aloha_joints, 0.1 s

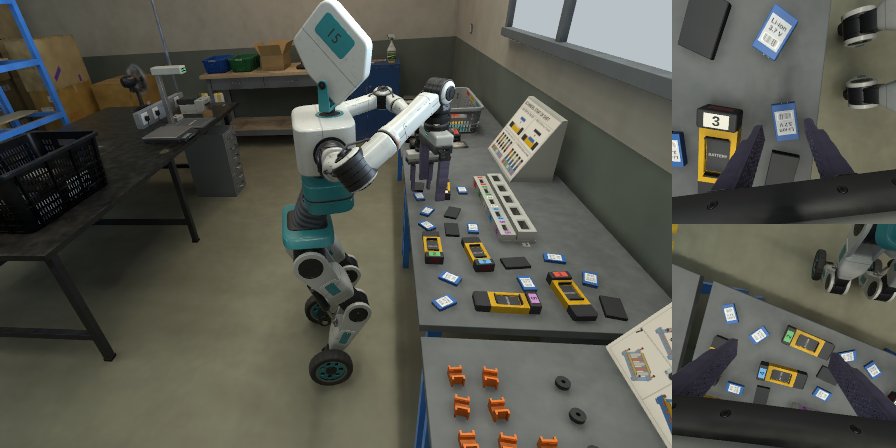R joints -3 107 36 111 -61 113 -147, 309 -403 1118, 0 0 -100, 0 100 0, 128. L joints 99 21 -105 97 -83 77 -18, 445 59 873, 0 0 -100, -100 4 0, 56. Torso joints 327. Base. Camera -48 -1309 1595, 7 85 -53, 99 -12 -6
[1.735, 0.371, -1.834, 1.693, -1.443, 1.350, -0.322, 0.44, -0.048, 1.862, 0.631, 1.931, -1.056, 1.975, -2.573, 1.00, 0.327, 0.000, 0.000, 0.000]

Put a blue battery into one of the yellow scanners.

[1.728, 0.375, -1.830, 1.699, -1.448, 1.352, -0.320, 0.44, -0.048, 1.859, 0.629, 1.934, -1.059, 1.973, -2.572, 1.00, 0.328, 0.000, 0.000, 0.000]
